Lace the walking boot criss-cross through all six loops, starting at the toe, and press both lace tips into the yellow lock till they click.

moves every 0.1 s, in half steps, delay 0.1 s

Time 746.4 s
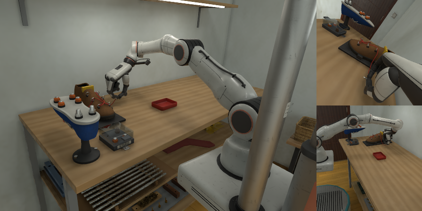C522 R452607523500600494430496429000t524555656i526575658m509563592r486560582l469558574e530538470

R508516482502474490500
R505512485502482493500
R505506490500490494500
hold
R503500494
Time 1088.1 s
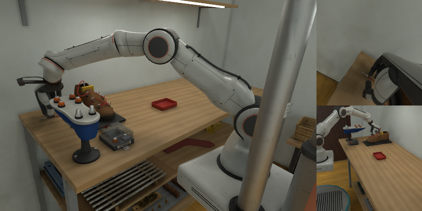C522 R383609470500600501435500576007t524546654i525588657m509561605r486557594l470555585e506520421

hold
hold
hold
hold
hold
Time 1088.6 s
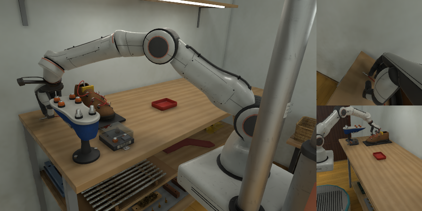C522 R383609470500600501435500576007t524546654i525588657m509561605r486557594l470555585e506520421

hold
hold
hold
hold
hold
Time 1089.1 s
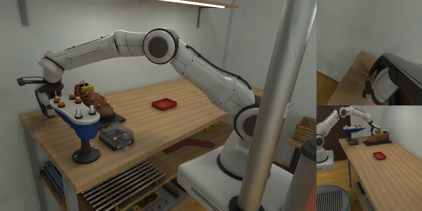C522 R383609470500600501435500576007t524546654i525588657m509561605r486557594l470555585e506520421

hold
hold
hold
hold
hold
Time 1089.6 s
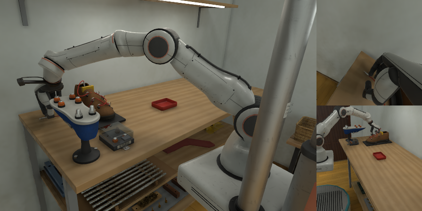C522 R383609470500600501435500576007t524546654i525588657m509561605r486557594l470555585e506520421

hold
hold
hold
hold
hold
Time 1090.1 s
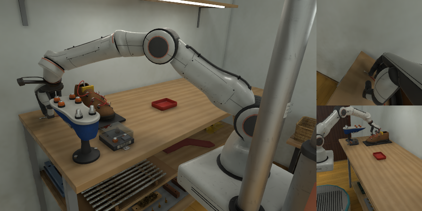C522 R383609470500600501435500576007t524546654i525588657m509561605r486557594l470555585e506520421

hold
hold
hold
hold
hold
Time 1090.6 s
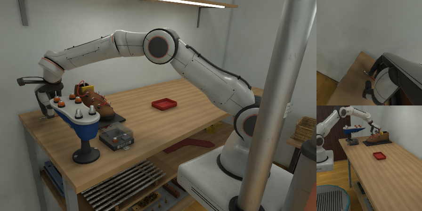C522 R383609470500600501435500576007t524546654i525588657m509561605r486557594l470555585e506520421

hold
hold
hold
hold
hold
